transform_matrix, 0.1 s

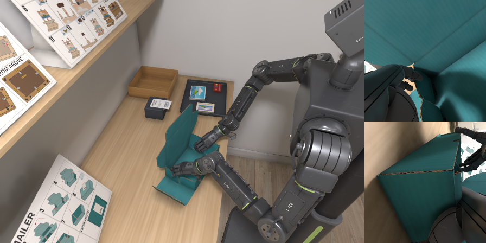R 457 -102 824, 60 -12 -79, 19 98 -1, 49, tips 13 9 104, 18 71 105, 3 70 105, -11 70 102, -23 72 91. L 453 119 868, 6 0 -100, -100 1 -6, 81, tips 13 22 96, 18 -95 100, 3 -104 97, -10 -92 101, -24 -90 84. Base. Camera 252 688 1763, 27 -68 -69, -93 -38 1
right matrix: -0.778 0.191 0.599 0.457 0.148 0.982 -0.121 -0.102 -0.611 -0.006 -0.792 0.824; gripper: 0.049; thumb: 0.013 0.009 0.104; index: 0.018 0.071 0.105; middle: 0.003 0.070 0.105; ring: -0.011 0.070 0.102; little: -0.023 0.072 0.091
left matrix: -0.012 -0.998 0.060 0.453 -1.000 0.012 -0.003 0.119 0.002 -0.060 -0.998 0.868; gripper: 0.081; thumb: 0.013 0.022 0.096; index: 0.018 -0.095 0.100; middle: 0.003 -0.104 0.097; ring: -0.010 -0.092 0.101; little: -0.024 -0.090 0.084
base: 0.000 0.000 0.000

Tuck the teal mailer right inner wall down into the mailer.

right matrix: -0.752 0.189 0.631 0.460 0.144 0.982 -0.123 -0.103 -0.643 -0.001 -0.766 0.816; gripper: 0.048; thumb: 0.012 0.010 0.104; index: 0.018 0.070 0.105; ring: -0.011 0.071 0.102; little: -0.023 0.072 0.092
left matrix: -0.012 -0.999 0.038 0.454 -1.000 0.012 -0.002 0.120 0.002 -0.038 -0.999 0.864; index: 0.017 -0.095 0.101; middle: 0.003 -0.098 0.100
